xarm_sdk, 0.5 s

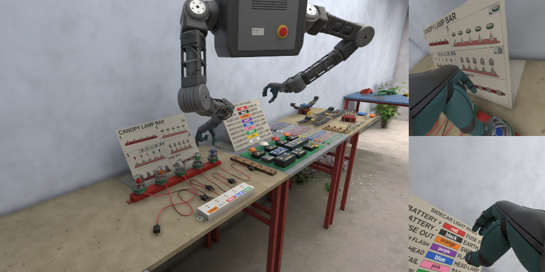R 319 -272 326, 57 10 -82, 80 15 58, 42, tips 15 18 124, 24 75 126, 6 75 125, -10 40 66. L 197 167 135, 4 -2 -100, -20 -98 1, 46, tips 15 -5 125, 15 -88 125, 6 -44 74, -10 -40 66. Base. Camera -951 530 588, 90 -28 -32, -31 -95 -2
right.set_servo_cartesian([318.7, -272.2, 326.3, 144.8, 0.2, 100.3])
right.set_gripper_position(372)
right.move_thumb(15.1, 18.0, 124.5)
right.move_index(23.5, 75.1, 125.8)
right.move_middle(6.4, 75.1, 124.8)
right.move_ring(-9.8, 40.1, 65.9)
left.set_servo_cartesian([197.0, 166.5, 134.9, 179.4, -2.4, -11.5])
left.set_gripper_position(406)
left.move_thumb(15.4, -5.0, 124.5)
left.move_index(15.4, -87.9, 125.4)
left.move_middle(6.4, -43.8, 73.9)
left.move_ring(-10.2, -40.4, 66.0)
base.move(0.0, 0.0, 0.0)

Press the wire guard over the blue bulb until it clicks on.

right.set_servo_cartesian([318.1, -272.4, 326.1, 144.8, 0.2, 100.3])
right.set_gripper_position(368)
right.move_thumb(14.9, 17.7, 124.5)
right.move_ring(-9.9, 40.3, 65.7)
left.set_servo_cartesian([197.5, 170.1, 133.9, 179.7, -0.2, -11.8])
left.set_gripper_position(404)
left.move_thumb(15.4, -5.0, 124.6)
left.move_index(15.4, -88.0, 125.4)
left.move_middle(6.4, -43.4, 73.5)
left.move_ring(-10.2, -40.6, 66.4)
base.move(0.0, 0.2, 0.0)
